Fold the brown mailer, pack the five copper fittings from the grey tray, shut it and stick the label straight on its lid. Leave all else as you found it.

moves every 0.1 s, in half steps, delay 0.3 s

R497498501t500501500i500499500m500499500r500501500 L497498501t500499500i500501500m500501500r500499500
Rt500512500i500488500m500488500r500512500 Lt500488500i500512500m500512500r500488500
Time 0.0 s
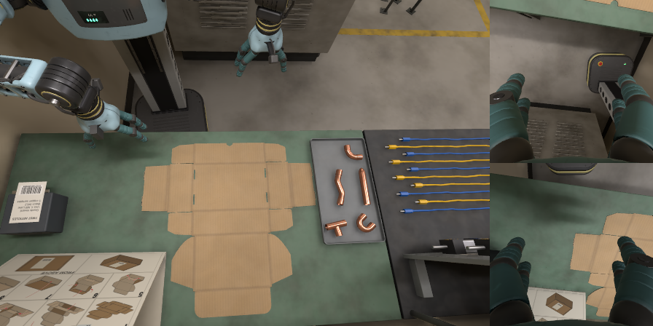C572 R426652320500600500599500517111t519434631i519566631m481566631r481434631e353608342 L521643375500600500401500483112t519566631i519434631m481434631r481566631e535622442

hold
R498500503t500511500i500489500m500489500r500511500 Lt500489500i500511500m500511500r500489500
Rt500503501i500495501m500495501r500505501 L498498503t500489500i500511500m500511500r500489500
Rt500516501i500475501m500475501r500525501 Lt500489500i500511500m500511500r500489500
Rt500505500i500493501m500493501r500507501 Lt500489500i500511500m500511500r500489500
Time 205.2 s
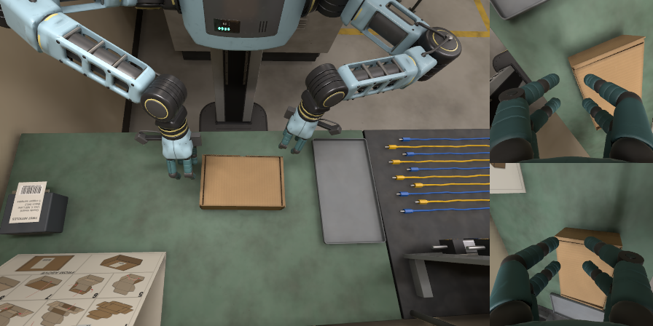C572 R468652298505593464500536593030t519477631i519524631m481523631r481477631e402579355 L542656320489599488461485409030t519523631i519477631m481477631r481523631e617610359

R345514504478500505500 L493500461494544494500
R347524510482500503500 L493500461495544497500
R345530516485498502500e481586631 L493498461495544497500
R346534518485498502500e497568620 L493498461495544497500
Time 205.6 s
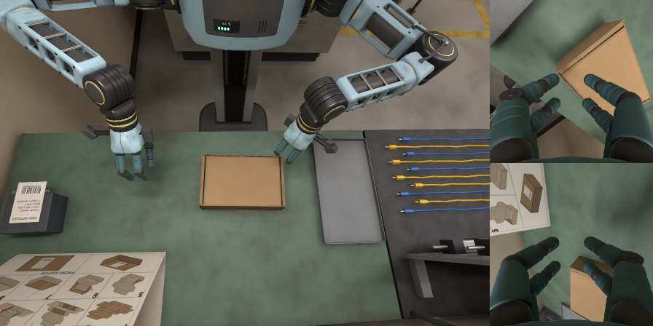C572 R441650296503586449499551586030t519477631i519524631m481523631r481477631e383596376 L540656313488599489437484424030t519523631i519477631m481477631r481523631e614610355

R346534518485498502500e507554607 L493498461493544496500
R349536518485498502500e512542587 L493500461495544497500
R349534518485498502500e516536570 L493498461496546495500
R349534518485498502500e515532552 L493498461496546495500
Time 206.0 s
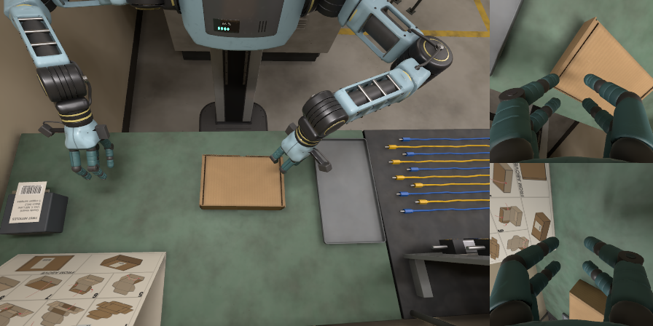C572 R413654297503580440498560580030t519477631i519524631m481523631r481477631e379612400 L539656305488599490418484445030t519523631i519477631m481477631r481523631e610609352

R349534518484500500500e512526533 L493498461493544496500
R350534519484498500500e508520517 L493498461493544496500
R350534519483498501500e504518500 L493498461493544496500
R380526516e502516489 L496498467495536497500
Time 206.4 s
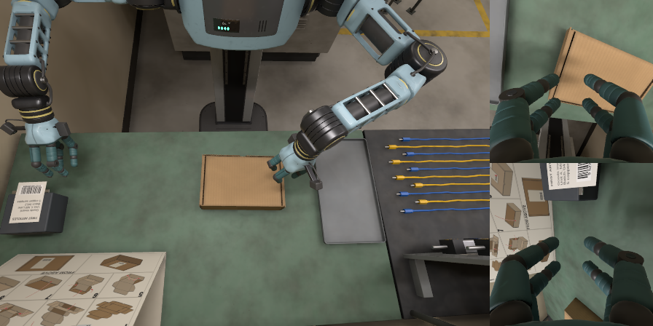C572 R385661300505574433496567574030t519477631i519524631m481523631r481477631e381620414 L537656297488599491405486471030t519523631i519477631m481477631r481523631e605609348

R429514508492500502500 L497498482
hold
hold
hold
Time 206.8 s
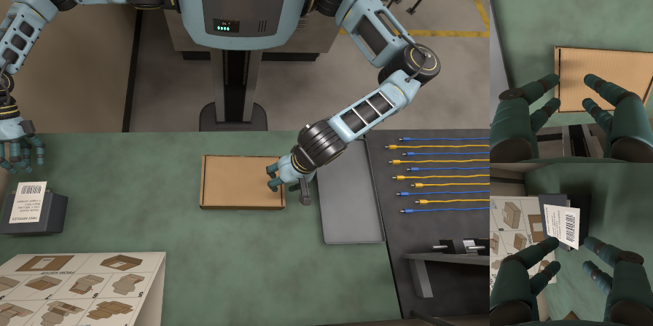C572 R359667303506568427495573568030t519477631i519524631m481523631r481477631e383623415 L536656290488599491401488498030t519523631i519477631m481477631r481523631e600609345

L502500504500500500500
hold
hold
hold
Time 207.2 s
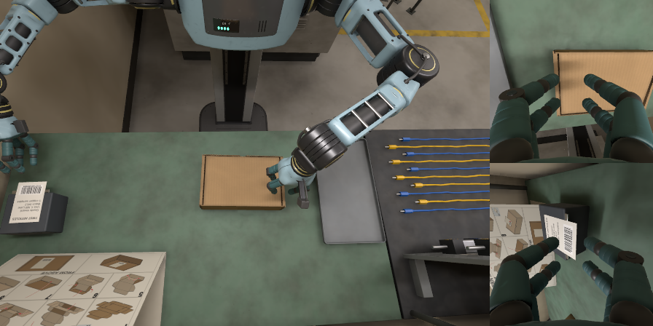C572 R356668303506567426495575566030t519477631i519524631m481523631r481477631e383624415 L536655289488599491401488501030t519523631i519477631m481477631r481523631e600609345

R504498500
hold
hold
hold
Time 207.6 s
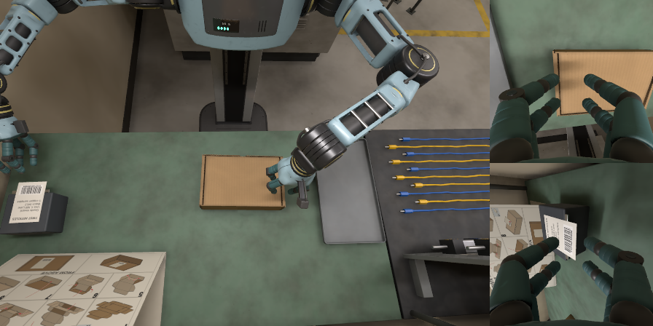C572 R356668303506567426495574567030t519477631i519524631m481523631r481477631e383624415 L535656289488599491401488501030t519523631i519477631m481477631r481523631e600609345

R508532498484502500500
R512562491469502497500
R512562480469502497500
R511538467479502499500
R508516463
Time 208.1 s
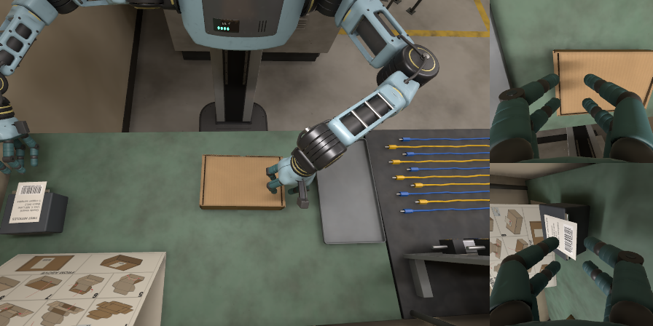C572 R356669303506565424495576565030t519477631i519524631m481523631r481477631e383625415 L536656289488599491401488501030t519523631i519477631m481477631r481523631e600609345

R504498467495500501500e480462464
R503496472497500501500e467416454
R503500483500502500500e474426463
Re487460476
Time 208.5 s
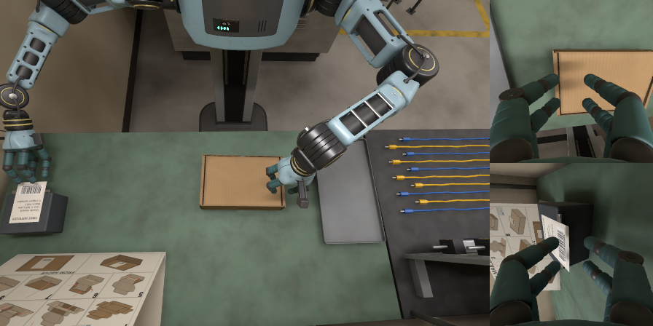C572 R358678297506553416497585553030t519477631i519524631m481523631r481477631e385631412 L535656289488599491401488501030t519523631i519477631m481477631r481523631e600609345

hold
hold
hold
Rt500505500i500494500m500494500r500505500
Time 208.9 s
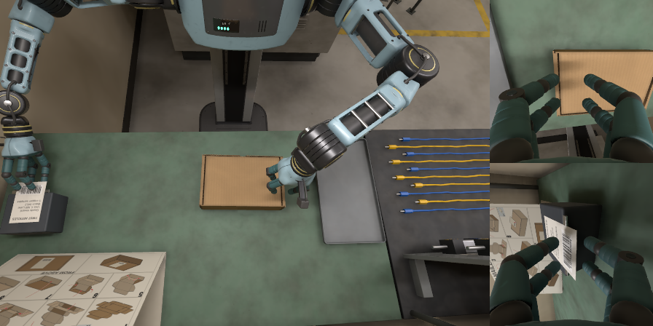C572 R358678293505553415497585553030t519477631i519524631m481523631r481477631e380620407 L536656289488599491401488501030t519523631i519477631m481477631r481523631e600609345

hold
Ri500494500r500505500
Rt500505500i500494500m500494500r500506500
Rt500505500i500494500m500494500r500505500
